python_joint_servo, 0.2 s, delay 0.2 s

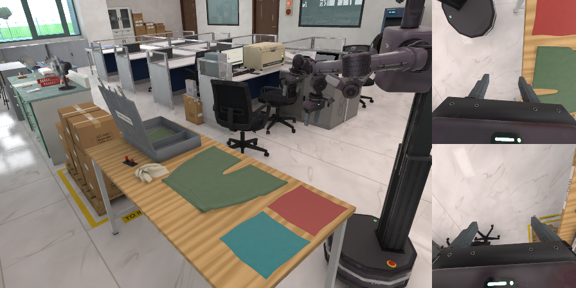R joints 22 8 4 99 -5 -112 43, 552 -313 1141, 14 -14 -98, 70 71 0, 110. L joints 91 34 -103 107 -73 -5 117, 446 99 1102, 6 -6 -100, 70 71 0, 60. Torso joints 946. Base. Camera 579 1531 1674, 24 -86 -44, -97 -24 -5
right.servo_j([0.380, 0.134, 0.075, 1.732, -0.082, -1.960, 0.744])
right.gripper.move(0.110)
left.servo_j([1.592, 0.601, -1.799, 1.871, -1.282, -0.091, 2.049])
left.gripper.move(0.060)
torso.move(0.946)
base.move(0.000, 0.000, 0.000)

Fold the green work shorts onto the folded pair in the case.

right.servo_j([0.384, 0.134, 0.076, 1.724, -0.083, -1.957, 0.743])
left.servo_j([1.592, 0.596, -1.800, 1.862, -1.282, -0.088, 2.045])
base.move(0.005, -0.004, 0.011)
